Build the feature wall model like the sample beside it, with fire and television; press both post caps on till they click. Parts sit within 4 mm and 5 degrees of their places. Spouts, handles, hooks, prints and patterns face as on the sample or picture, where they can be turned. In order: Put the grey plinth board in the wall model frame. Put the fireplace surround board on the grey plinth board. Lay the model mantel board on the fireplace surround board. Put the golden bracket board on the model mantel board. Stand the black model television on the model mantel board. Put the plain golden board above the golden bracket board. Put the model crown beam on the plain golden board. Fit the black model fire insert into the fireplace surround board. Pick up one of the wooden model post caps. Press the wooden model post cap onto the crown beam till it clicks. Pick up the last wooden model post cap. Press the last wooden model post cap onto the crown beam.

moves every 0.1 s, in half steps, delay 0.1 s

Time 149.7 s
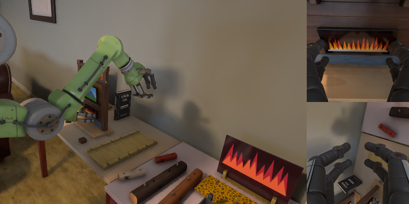C520 R503561448557568546469570435024t518480646i518520647m482520647r482480647e430565370 L411637535567519572573500432118t519568647i518433646m482433647r482567647e344595424

hold
hold
L490496490
L479494478t499499500
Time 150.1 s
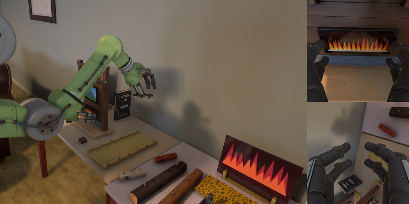C520 R503561448557568546469570435024t518480646i518520647m482520647r482480647e430565370 L411637536567519572573500432119t519568647i518433646m482433647r482567647e345595424

L460492464
L443490457499502501500
L423498471497504506500
L411506490498508510500t501501500
